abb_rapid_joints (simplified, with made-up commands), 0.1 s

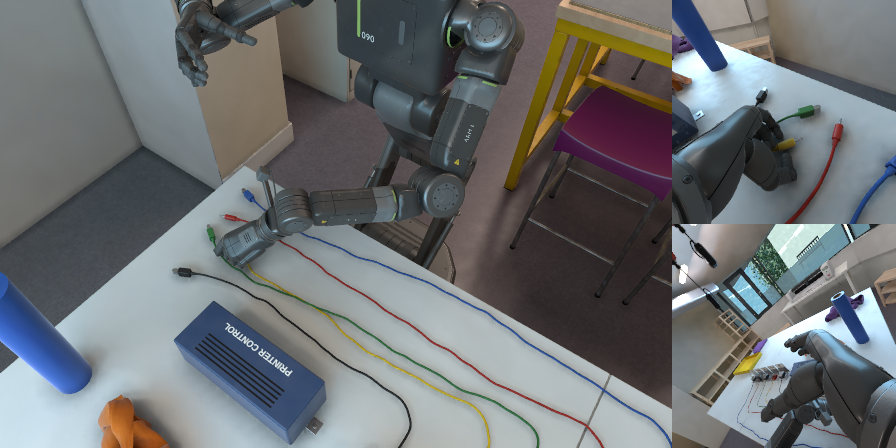R joints 51 42 -23 121 -103 52 -98, 439 -66 427, -4 98 -18, 99 6 9, 96, tips 15 -12 123, 21 106 124, 4 106 125, -13 107 122, -28 104 102. L joints 40 10 -40 75 44 -59 20, 540 -32 -4, -16 -39 -91, -92 38 0, 13, tips 17 -27 106, 17 -67 108, 6 -43 75, -10 -40 66, -22 -39 60. Torso joints 392. Base. Camera 914 599 953, -46 -42 -78, -64 76 -3
T_ROB_R: MoveAbsJ [51.4,41.8,-22.6,121.3,-102.8,51.7,-97.7], v10, fine, tool0;
T_ROB_R: g_MoveTo 96.0;
T_ROB_R: Set_thumb [14.9,-12.1,123.1];
T_ROB_R: Set_index [21.1,105.6,124.2];
T_ROB_R: Set_middle [3.9,106.3,125.3];
T_ROB_R: Set_ring [-12.5,106.7,121.6];
T_ROB_R: Set_little [-28.1,104.3,102.2];
T_ROB_L: MoveAbsJ [39.6,9.5,-40.3,75.3,43.9,-59.3,19.6], v10, fine, tool0;
T_ROB_L: g_MoveTo 12.9;
T_ROB_L: Set_thumb [17.2,-27.3,106.1];
T_ROB_L: Set_index [17.4,-67.0,107.5];
T_ROB_L: Set_middle [6.2,-43.3,74.5];
T_ROB_L: Set_ring [-10.1,-40.0,66.4];
T_ROB_L: Set_little [-21.7,-39.0,60.0];
Set_torso [391.6];
Set_base [0.0,0.0,0.0];

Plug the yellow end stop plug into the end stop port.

T_ROB_L: MoveAbsJ [39.5,9.5,-40.3,75.3,43.9,-59.2,19.5], v20, fine, tool0;
T_ROB_L: g_MoveTo 5.7;
T_ROB_L: Set_thumb [17.2,-32.3,106.1];
T_ROB_L: Set_index [17.4,-62.0,107.5];
T_ROB_L: Set_middle [6.1,-43.4,75.1];
T_ROB_L: Set_ring [-10.1,-40.0,66.7];
T_ROB_L: Set_little [-21.5,-39.0,60.1];
Set_base [-0.2,-0.2,0.0];
